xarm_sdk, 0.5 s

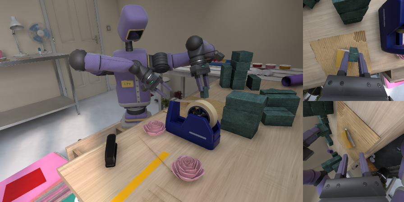R 289 168 244, 14 75 -64, -12 -63 -77, 29. L 366 308 281, 34 17 -93, 42 -91 -1, 23. Camera 1005 76 498, -93 3 -38, 5 100 -5
right.set_servo_cartesian([289.4, 168.0, 244.4, -130.0, 0.0, -10.4])
right.set_gripper_position(356)
left.set_servo_cartesian([366.3, 307.8, 280.8, -179.5, -22.2, 24.6])
left.set_gripper_position(288)

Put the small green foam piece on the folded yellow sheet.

right.set_servo_cartesian([289.3, 168.1, 244.4, -130.0, -0.1, -10.5])
left.set_servo_cartesian([297.0, 324.0, 245.0, -179.5, -21.2, 20.2])
left.set_gripper_position(271)
